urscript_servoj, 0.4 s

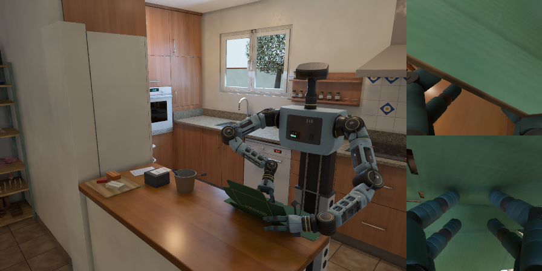R joints 70 33 -123 122 -6 -69 15, 410 -39 970, 72 28 -64, -36 93 0, 29, tips 18 -23 131, 19 23 131, -19 23 132, -19 -23 132. L joints 34 31 -43 59 136 -48 -44, 609 120 1017, 45 -87 -19, -80 -29 -53, 30, tips 19 23 131, 19 -24 131, -19 -23 131, -19 23 131. Torso joints 863. Base. Camera 1491 662 1627, -67 -70 -23, -72 69 -1
servoj([1.2225, 0.5842, -2.1474, 2.1366, -0.1046, -1.2059, 0.2643]) # right
rq_move(188) # right
set_thumb([0.018, -0.023, 0.131]) # right
set_index([0.019, 0.023, 0.131]) # right
set_middle([-0.019, 0.023, 0.132]) # right
set_ring([-0.019, -0.023, 0.132]) # right
servoj([0.5999, 0.5433, -0.7574, 1.0214, 2.3658, -0.8303, -0.7628]) # left
rq_move(186) # left
set_thumb([0.019, 0.023, 0.131]) # left
set_index([0.019, -0.024, 0.131]) # left
set_middle([-0.019, -0.023, 0.131]) # left
set_ring([-0.019, 0.023, 0.131]) # left
set_torso([0.863])
set_base([0.000, 0.000, 0.0000])

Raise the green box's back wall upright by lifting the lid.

servoj([1.2124, 0.5744, -2.1491, 2.1172, -0.1025, -1.2066, 0.2690]) # right
rq_move(185) # right
set_thumb([0.020, -0.022, 0.132]) # right
set_index([0.019, 0.024, 0.133]) # right
set_middle([-0.019, 0.023, 0.131]) # right
set_ring([-0.019, -0.023, 0.131]) # right
servoj([0.6307, 0.5465, -0.7230, 1.0144, 2.3123, -1.0263, -1.0388]) # left
rq_move(184) # left
set_thumb([0.019, 0.024, 0.131]) # left
set_base([0.000, 0.000, 0.0002])
